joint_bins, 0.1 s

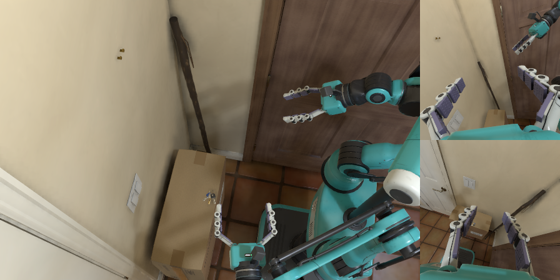R joints 3 -47 46 12 36 162, 315 -162 1526, 82 8 -57, 13 -99 5, 63. L joints 38 -5 84 86 114 86, 402 172 1570, 23 -97 -7, -97 -23 -5, 116. Torso joints 256. Camera 411 464 2655, 10 -39 -92, -98 -20 -2

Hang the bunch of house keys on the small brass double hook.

133 131 142 140 138 107 74 128 128 128 128 128 128 255 128
